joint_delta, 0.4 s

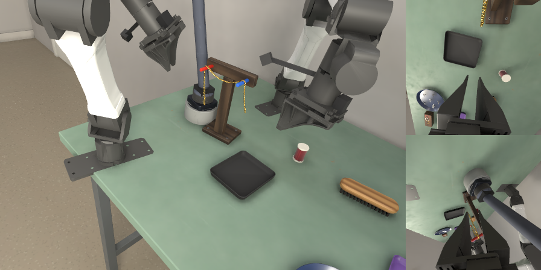R joints 137 -20 115 82 131 110, -36 -99 966, 41 51 -75, -49 82 29, 22. L joints 44 23 71 83 84 55, 278 14 950, -4 -10 -99, -18 98 -9, 22. Camera 573 -445 1279, -62 50 -60, 55 82 12

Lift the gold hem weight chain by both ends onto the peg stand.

R511507490512500513500 L495507486508500495500
